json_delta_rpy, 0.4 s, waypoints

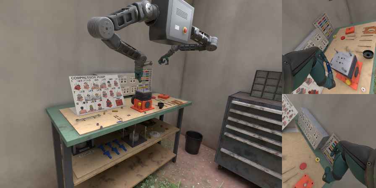R 299 -378 382, 0 1 -100, 91 42 0, 25, tips 16 19 106, 16 75 107, 6 43 74, -10 40 66. L 146 131 246, -1 0 -100, -78 63 0, 26, tips 16 -19 107, 16 -75 107, 6 -45 64, -10 -42 57. Base. Camera -636 908 425, 68 -70 -24, -70 -71 6

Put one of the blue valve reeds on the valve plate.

{"right": {"position": {"x": 0.3, "y": 0.3, "z": 0.0}, "thumb": {"thumb_x": 0.0, "thumb_y": -0.2, "thumb_z": 0.0}, "index": {"index_x": 0.0, "index_y": 0.4, "index_z": -0.2}, "ring": {"ring_x": 0.0, "ring_y": 0.0, "ring_z": 0.1}}, "left": {"position": {"x": 6.3, "y": -31.9, "z": 0.9}, "rotation": {"roll": 0.1, "pitch": -0.2, "yaw": 22.8}, "grip": 0.11, "thumb": {"thumb_x": 0.0, "thumb_y": -4.0, "thumb_z": -1.1}, "index": {"index_x": 0.2, "index_y": 3.3, "index_z": -0.5}, "middle": {"middle_x": 0.0, "middle_y": 0.0, "middle_z": -0.1}, "ring": {"ring_x": 0.0, "ring_y": 0.0, "ring_z": 0.4}}, "base": {"forward": 0.0, "left": 0.2, "turn_left": 0.0}}
